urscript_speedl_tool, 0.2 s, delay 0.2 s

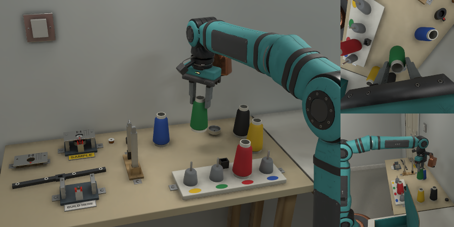R 100 558 1135, 0 100 0, -83 0 56, 44. Camera 734, 1 47 88, 100 -1 0

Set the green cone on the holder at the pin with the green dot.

speedl(in_tool([0.113, -0.081, -0.039, 0.00, 0.00, -0.72]), a=5)
rq_move(169)
